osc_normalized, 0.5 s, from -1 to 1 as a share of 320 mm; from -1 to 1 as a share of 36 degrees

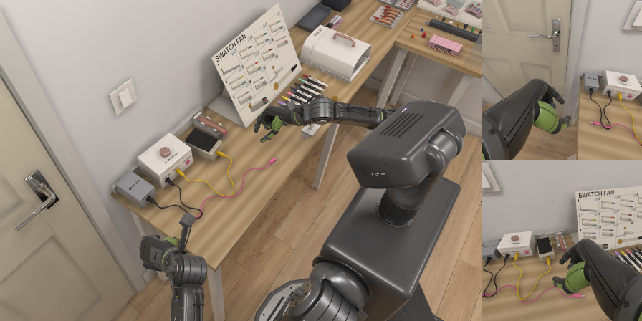R 463 -223 185, 29 53 -80, 88 -48 0, 17, tips 15 25 125, 15 70 126, 6 43 74, -10 40 66, -21 39 60. L 460 221 184, 28 -53 -80, -88 -48 0, 17, tips 15 -24 124, 15 -69 126, 6 -44 74, -10 -40 66, -21 -39 59. Base. Camera 45 472 1119, 35 -49 -80, -81 -59 1

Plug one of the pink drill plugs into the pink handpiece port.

[0.000, -0.001, 0.000, 0.000, 0.000, 0.000, 0.65, 0.000, 0.000, 0.000, 0.000, 0.000, 0.000, 0.000, 0.000, 0.000, 0.000, 0.000, 0.000, 0.000, 0.000, 0.000, 0.000, -0.001, 0.000, 0.000, 0.000, 0.000, 0.64, 0.000, 0.000, 0.000, 0.000, 0.000, 0.000, 0.000, 0.000, 0.000, 0.000, 0.000, 0.000, 0.000, 0.000, 0.000, -0.021, -0.460, -0.003]
